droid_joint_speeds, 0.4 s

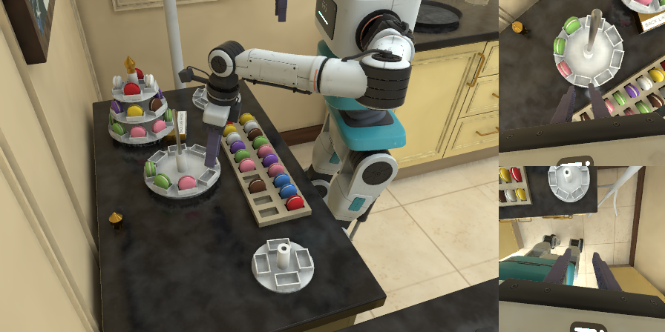R joints 134 52 -88 134 -45 97 -95, 240 -179 249, 0 0 -100, 0 -100 0, 50. L joints 117 66 -116 103 -84 77 20, 488 355 103, 18 -4 -98, -25 -97 0, 31. Torso joints 391. Base. Camera 472 1120 707, -7 -76 -64, -99 10 -1

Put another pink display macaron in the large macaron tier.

[0.00, 0.00, 0.00, 0.00, 0.00, 0.00, 0.00, 0.61, 0.26, 0.33, -0.07, 0.70, 0.00, 0.38, 0.98, 0.76, 0.001, 0.000, 0.000, 0.000]
